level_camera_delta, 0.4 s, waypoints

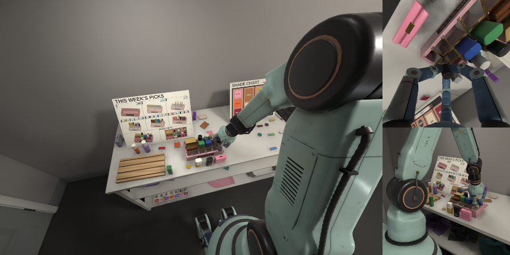R 161 605 410, -15 94 30, -45 -34 82, 18, tips 0 -16 146, 14 8 146, -16 9 146. Base. Camera 693, 0 77 64, 100 0 0

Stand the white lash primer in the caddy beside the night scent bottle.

R500500500500500500511t500493500i506503501m495503501
